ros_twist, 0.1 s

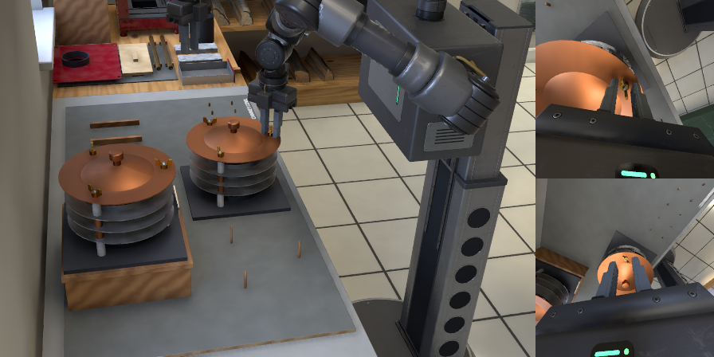R 559 -222 342, 0 0 -100, -73 -69 0, 24. L 383 -82 171, 0 0 -100, -70 71 0, 22. Base. Camera 770 1452 1019, -21 -82 -53, -97 22 3

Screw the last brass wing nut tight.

right_twist: {linear: {x: 0.000, y: 0.000, z: 0.000}, angular: {x: 0.00, y: 0.00, z: 0.00}}
right_gripper: {position: 0.024}
left_twist: {linear: {x: 0.000, y: 0.000, z: 0.080}, angular: {x: 0.00, y: 0.00, z: 0.00}}
left_gripper: {position: 0.022}
cmd_vel: {linear: {x: 0.000, y: 0.000}, angular: {z: 0.00}}
